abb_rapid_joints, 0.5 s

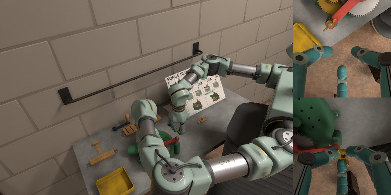R joints 96 -5 -93 84 -119 107 34, 440 119 161, 1 -3 -100, -93 -37 0, 13, tips 0 -13 147, 14 8 147, -12 7 146. L joints 105 57 -100 105 -117 110 -109, 472 328 200, 0 0 -100, -50 -87 0, 36, tips 0 26 146, 22 -13 147, -23 -13 147. Torso joints 273. Base. Camera 128 724 876, 51 -62 -59, -81 -57 -10
T_ROB_R: MoveAbsJ [95.7,-5.3,-93.3,84.4,-119.3,107.4,33.7], vmax, fine, tool0;
T_ROB_R: g_MoveTo 13.2;
T_ROB_R: Set_thumb [0.0,-13.1,146.6];
T_ROB_R: Set_index [14.3,8.1,146.7];
T_ROB_R: Set_middle [-12.2,7.2,146.2];
T_ROB_L: MoveAbsJ [105.3,57.4,-99.9,104.9,-117.4,110.5,-108.7], vmax, fine, tool0;
T_ROB_L: g_MoveTo 36.0;
T_ROB_L: Set_thumb [0.0,26.1,146.5];
T_ROB_L: Set_index [22.3,-13.1,146.6];
T_ROB_L: Set_middle [-22.6,-13.1,146.8];
Set_torso [273.1];
Set_base [0.0,0.0,0.0];

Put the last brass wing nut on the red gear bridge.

T_ROB_R: MoveAbsJ [95.0,-9.0,-94.0,79.3,-119.4,106.4,32.4], vmax, fine, tool0;
T_ROB_R: g_MoveTo 0.0;
T_ROB_R: Set_thumb [0.0,-8.1,144.6];
T_ROB_R: Set_index [6.8,3.6,142.7];
T_ROB_R: Set_middle [-7.7,4.7,144.2];
T_ROB_L: MoveAbsJ [105.3,57.3,-99.9,104.9,-117.3,110.5,-108.7], vmax, fine, tool0;
T_ROB_L: g_MoveTo 35.9;
T_ROB_L: Set_thumb [0.0,26.4,146.6];
T_ROB_L: Set_index [21.8,-12.5,145.9];
T_ROB_L: Set_middle [-22.3,-12.9,147.0];
